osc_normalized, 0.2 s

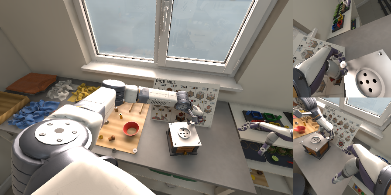R 632 -102 223, -35 26 -90, 61 79 0, 96, tips 15 -12 123, 21 106 124, 4 106 125, -13 107 122, -28 104 102. L 618 153 130, 0 0 -100, -85 53 1, 29, tips 15 -25 124, 24 -69 126, 7 -69 125, -10 -39 62, -21 -39 57. Base. Camera 111 56 753, 53 49 -69, 68 -74 0

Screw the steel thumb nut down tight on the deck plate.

[0.000, 0.000, 0.000, 0.000, 0.000, 0.000, -1.00, 0.000, 0.000, 0.000, 0.000, 0.000, 0.000, 0.000, 0.000, 0.000, 0.000, 0.000, 0.000, 0.000, 0.000, 0.000, 0.006, 0.000, 0.007, -0.003, 0.000, 0.488, 0.38, -0.001, 0.005, 0.006, 0.000, 0.000, 0.000, 0.000, 0.000, 0.000, 0.000, -0.003, 0.008, -0.002, 0.002, 0.007, 0.000, 0.000, 0.000]
